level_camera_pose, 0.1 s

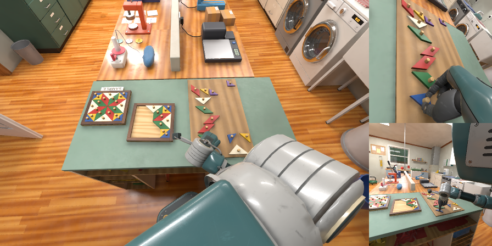R 90 661 252, 1 100 -1, 54 0 84, 2, tips 15 33 124, 16 56 126, 7 43 73, -10 40 65, -21 39 58. Base. Head -32 60. Camera 695, 0 87 49, 100 0 0
R523665313501600499554500584002t500500500i500500500m500500500r500500500l500500500 B500500500 E500500

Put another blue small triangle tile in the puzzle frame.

R522661313501600499554500584000t501506499i501495499m500500497r500500498l501500498
